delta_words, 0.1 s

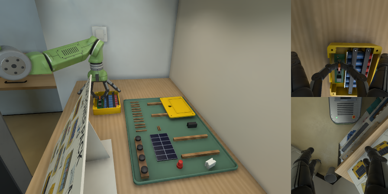R -383 275 80, 0 100 0, 63 0 78, 126, tips 18 -74 147, 18 74 147, -18 74 147, -18 -74 147. L -221 408 723, 0 100 1, 98 0 22, 126, tips 19 102 130, 18 -104 128, -18 -8 143, -18 8 143. Base. Camera 1237, 2 49 87, 100 -5 0

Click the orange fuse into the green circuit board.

R right 1 away 1 tipaway 0 L left 1 away 1 tipaway 0t500500500i500500500m500518491r500482491 B500500500
